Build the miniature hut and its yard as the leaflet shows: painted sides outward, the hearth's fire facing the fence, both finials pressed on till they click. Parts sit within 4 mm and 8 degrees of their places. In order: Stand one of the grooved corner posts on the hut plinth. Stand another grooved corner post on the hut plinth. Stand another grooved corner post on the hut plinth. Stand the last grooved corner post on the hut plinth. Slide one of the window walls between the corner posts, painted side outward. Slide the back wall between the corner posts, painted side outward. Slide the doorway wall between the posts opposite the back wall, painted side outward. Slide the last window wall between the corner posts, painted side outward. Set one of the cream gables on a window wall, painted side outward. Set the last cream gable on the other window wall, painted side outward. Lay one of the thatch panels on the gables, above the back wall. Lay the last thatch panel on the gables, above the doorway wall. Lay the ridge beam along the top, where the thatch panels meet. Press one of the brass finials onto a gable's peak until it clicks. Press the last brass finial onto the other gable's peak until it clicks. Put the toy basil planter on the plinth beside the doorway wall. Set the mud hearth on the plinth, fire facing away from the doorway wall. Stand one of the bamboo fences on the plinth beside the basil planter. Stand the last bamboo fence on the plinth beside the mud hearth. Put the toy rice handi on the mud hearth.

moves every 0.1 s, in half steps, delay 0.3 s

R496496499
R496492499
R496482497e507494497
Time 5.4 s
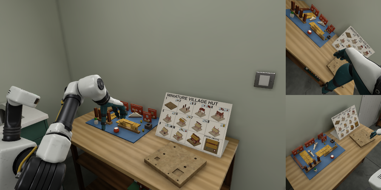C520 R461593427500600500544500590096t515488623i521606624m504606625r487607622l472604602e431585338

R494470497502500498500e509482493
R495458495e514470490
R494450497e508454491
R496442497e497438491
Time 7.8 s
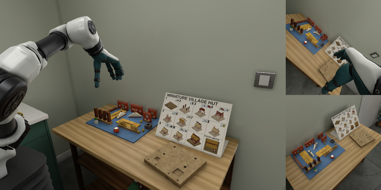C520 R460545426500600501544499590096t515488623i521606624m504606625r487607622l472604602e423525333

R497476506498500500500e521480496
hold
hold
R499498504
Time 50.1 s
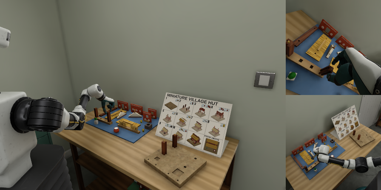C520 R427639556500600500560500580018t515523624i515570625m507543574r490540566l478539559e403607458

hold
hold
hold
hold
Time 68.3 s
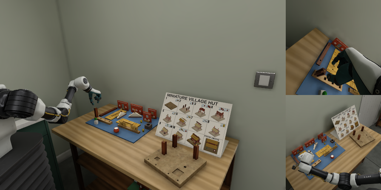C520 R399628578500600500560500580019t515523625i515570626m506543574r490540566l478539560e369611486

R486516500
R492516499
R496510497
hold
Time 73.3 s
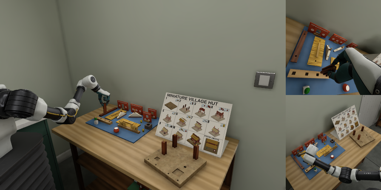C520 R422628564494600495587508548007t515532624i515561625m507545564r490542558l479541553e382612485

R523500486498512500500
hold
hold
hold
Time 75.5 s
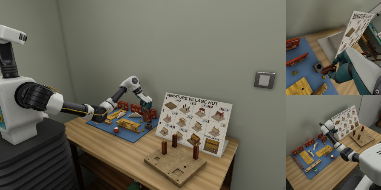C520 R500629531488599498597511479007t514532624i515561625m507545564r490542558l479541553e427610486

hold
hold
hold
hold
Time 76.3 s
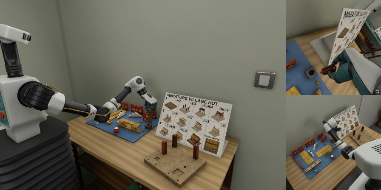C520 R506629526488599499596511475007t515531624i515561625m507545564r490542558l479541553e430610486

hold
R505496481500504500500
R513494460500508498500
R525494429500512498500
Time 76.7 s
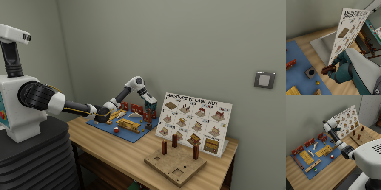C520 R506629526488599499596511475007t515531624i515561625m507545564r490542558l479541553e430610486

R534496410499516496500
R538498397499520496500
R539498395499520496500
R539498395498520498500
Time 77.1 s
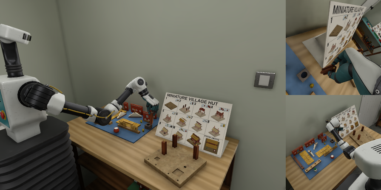C520 R509629517489599500594510469007t515531624i515561625m507545564r490542558l479541553e433612481

R539498395498520498500
R539498395499520496500
R539500393499520496500
R539500395499520496500
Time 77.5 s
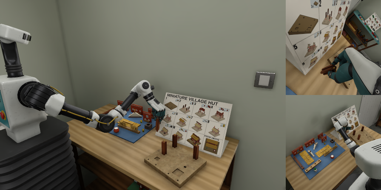C520 R518630496491600500589508456007t515531624i515561625m507545564r490542558l479541553e440615467

R541500395499520496500
R539500395499520496500
R539502393498520498500
R539502395499518496500
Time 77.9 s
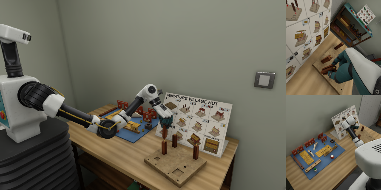C520 R526630475494600501583505444007t515531624i515561625m507545564r490542558l479541553e446615451

R539504395499520496500
R539504395499520496500
R538504399499520496500
R532506410499516496500
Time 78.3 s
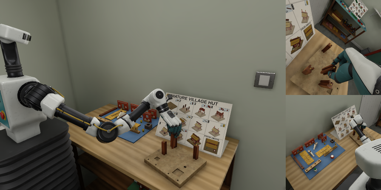C520 R535632454496600501575503433007t515531624i515561625m507545564r490542558l479541553e450612436

R527508426499514496500
R517512450
R507514473500506498500
R500508490
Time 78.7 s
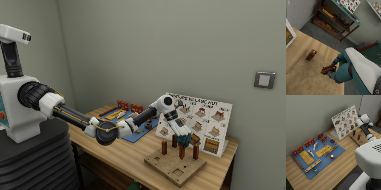C520 R543634435498600500566501425007t515531624i515561625m507545564r490542558l479541553e453606425

hold
hold
hold
R494506501
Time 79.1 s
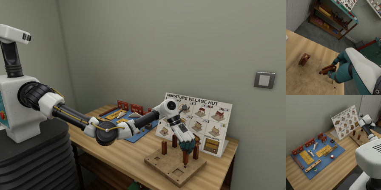C520 R545637429499600501563501422007t515531624i515561625m507545564r490542558l479541553e453605423

R494514501500498500500
R494512501
hold
hold
hold
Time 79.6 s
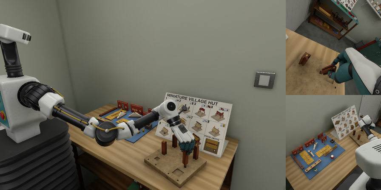C520 R544638430499600500563501422007t515531624i515561625m507545564r490542558l479541553e453606423

R498494500
hold
hold
hold
hold
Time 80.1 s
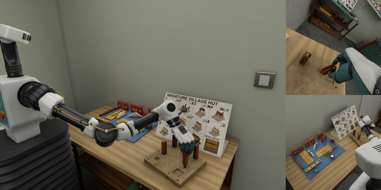C520 R545639430499600500563501423007t515531624i515561625m507545564r490542558l479541553e452606423

R498496502498500500500
R498500502
R496504501
R496506497
R496506497
R496506499
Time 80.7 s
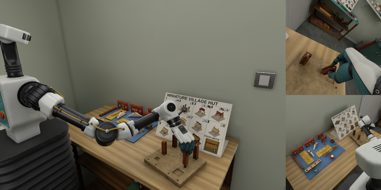C520 R545639430499600500563500423007t515531624i515561625m507545564r490542558l479541553e453606424

R496506499
R496506499
R496506499
R496504499
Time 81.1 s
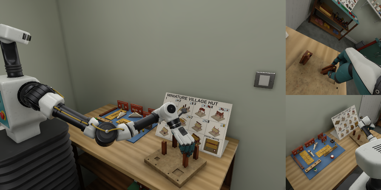C520 R545641430499600500563500423007t515531624i515561625m507545564r490542558l479541553e452607424

hold
hold
hold
Rt501504499i500496499
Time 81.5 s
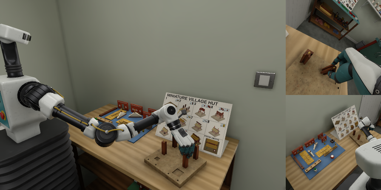C520 R545643430499600500563500423007t515531624i515561625m507545564r490542558l479541553e452607424

Rt500501500i500499500
Rt500498500i500502500
Rt500496500i500504500
Rt500492500i500508500m500500502r500500502l500500502
Rm500498504r500499505l500499504
Rt501496500i500504500m500498505r500499504
Rm500499507r499500503l500500503
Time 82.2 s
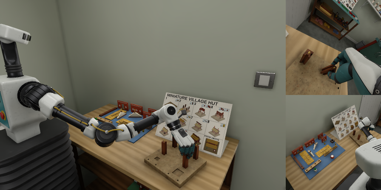C520 R545643430499600500563500423010t514529625i515564626m507545564r490542558l479541553e452607424

Rm500501506r500500502l500500502
Rr500500502
Rr500500502l500500501
Rm500500501r500500502l500500501
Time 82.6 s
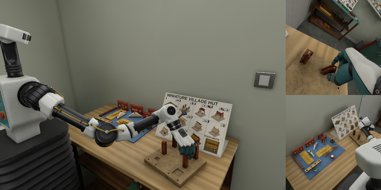C520 R545643430499600500563500423018t515523625i515570626m507543569r490541562l478540557e452607424

hold
Rr500499501
Rr500499501l501499501
R496492499
R496478499
R496458501
R495440507500498500500
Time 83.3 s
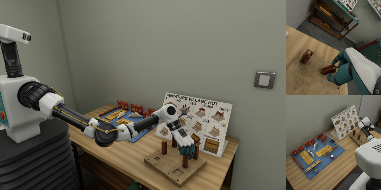C520 R545643430499600500563500423019t515523625i515570626m507543574r490541566l478540559e452607424

R491428517502494500500
R481430541504484501500
R472438570506472501500
R463452593506462501500
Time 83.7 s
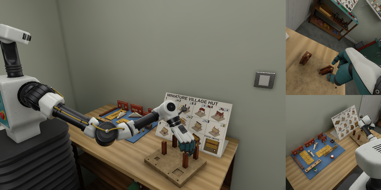C520 R545637430499600500564500423019t515523625i515570626m507543574r490540566l479539560e453606424

R459462605508456501500
R458472611508454499500
R458476611508456499500
R458482612508456501500
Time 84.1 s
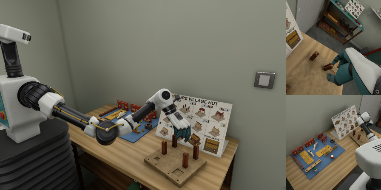C520 R540625443499600502576503435019t515523625i515570626m507543574r490540566l479539560e453605423

R458486614508454501500
R460488615510454500500
R460490613510454500500
R458494611508454501500
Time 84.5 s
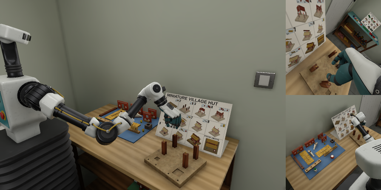C520 R532621465497600507592505461019t515523625i515570626m507543574r490540566l479539560e452609430

R458496612508454499500
R458500612508454499500
R460502613510454500500
R460504613510454502500
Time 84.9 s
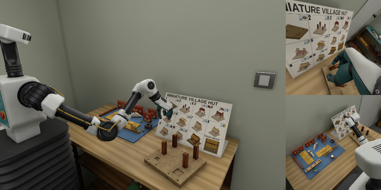C520 R525620488494599511599507492019t515523625i515570626m507543574r490540566l479539560e449613443

R458506612508456501500
R458508612508456499500
R458512612508454499500
R460516611510456500500
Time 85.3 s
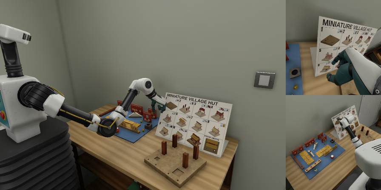C520 R517621511490598514597507525019t515523625i515570626m507543574r490540566l479539560e444615457

R460520611510456500500
R461526609508456499500
R462534603508458499500
R466542588508466499500
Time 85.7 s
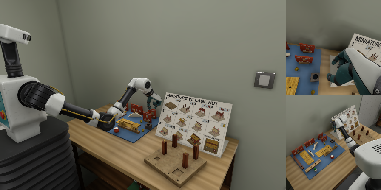C520 R509624533484598515584505553019t515523625i515570626m507543574r490540566l479539560e440613470

R474548569506474499500
R483546540504484499500
R491536517502492498500
R495522503
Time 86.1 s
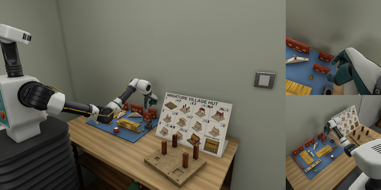C520 R502631554480597515566502575019t515523625i515570626m507543574r490540566l479539560e436608481

hold
hold
hold
R498512498t500506500i500494500
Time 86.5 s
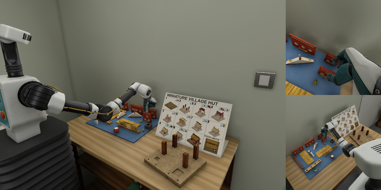C520 R500639560479597515560500580019t515523625i515570626m507543574r490540566l479539560e435607484

R498530498
R499538496i500494500
R498528498t500503499i500496499
R496514499t500507498i501492498m500500498r500500497l500500498
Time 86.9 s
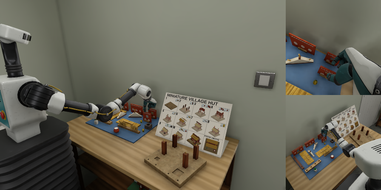C520 R500641560479597515560500580015t515526625i515567626m507543574r490540566l479539560e435608484

R496502499t500501500i499500500m500500501r499500500l501500500
Ri499502501r500500501l500500501
Ri499504501r500500501l500500501
hold
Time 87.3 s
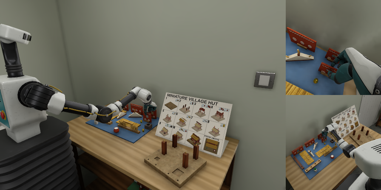C520 R500646560479597515560500580005t515532623i516560625m507543573r490540565l479539559e434609483

Rt500505500i501494500
hold
Rt500505500i501494500
Rt500504500i501493500
Rt500504500i501494500
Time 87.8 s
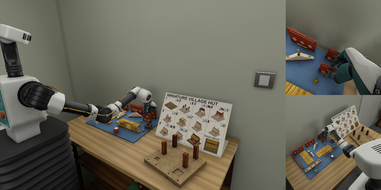C520 R500646559479597515560500580007t515531624i515563626m507543575r490540566l479539559e434609483

Rt500504500i501494499
Rt500502499i501495498m499500499
Rt500507497i501491497m500500497r500500498l500500498
Rt500508497r500500497l501500497
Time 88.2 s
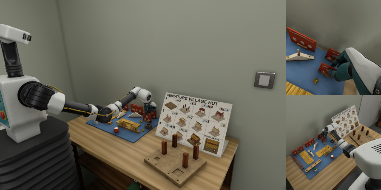C520 R500646559479597515560500580000t515536625i516555627m507543575r490540566l479539559e434609483

Rm500500497
Rt501508498m500500497r500500497l501501497
R496494499m500500497r500500497
R496478499m500500497l500500498
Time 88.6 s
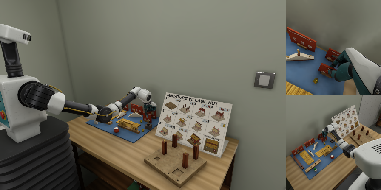C520 R500646559479597515560500580000t515537624i516553626m506544572r490540564l478539558e434609483

R498460498500502500500m500500497r500500497l500500498
R504440490500508502500
R508430477498516502500m500500497r500501498l500501498
R516422456495532503500
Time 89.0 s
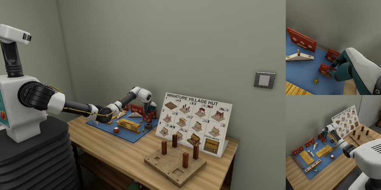C520 R500646559479597515560500580000t515537624i516553626m506544569r490540561l479540555e434609483

R525420435493548505500
R534424419493560505500m500501499r500501499
R538428411493566505500
R538434407491570507500
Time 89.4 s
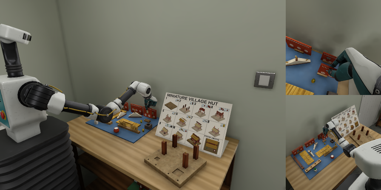C520 R502633555480597516569502573000t515537624i516553626m506544565r490541558l478540553e435609482

R540436408491572507500
R538442409491570507500
R538448411491568507500
R532454422491560505500
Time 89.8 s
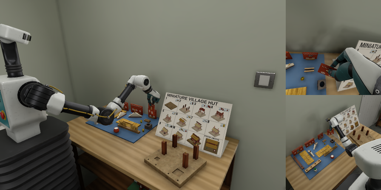C520 R510619538484597520593508536000t515537624i516553626m506545564r490541558l478541552e438609477

R525464437491548505500
R518476454493534503500
R511484470496524501500
R505490485
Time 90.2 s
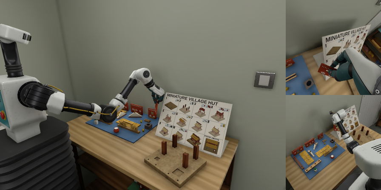C520 R518609521490597521599512491000t515537624i516553626m506545564r490542558l478541552e443604476

hold
hold
R496496499
hold
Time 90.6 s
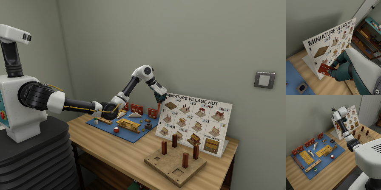C520 R521606515492598520595513473000t515537624i516553626m506545564r490542558l478541552e445601476

B496500500
B484499500
B468499500
B456499500
B451498499
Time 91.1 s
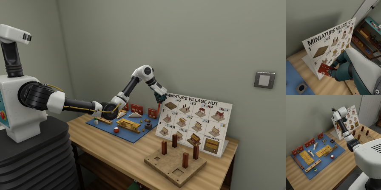C520 R521607514492598519595513473000t515537624i516553626m506545564r490542558l478541552e444601476

B455498499
B467499500
B484500500
hold
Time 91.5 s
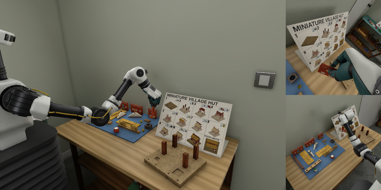C520 R509605496492598520595513473000t515537624i516553626m506545564r490542558l478541552e435602461

hold
hold
hold
hold
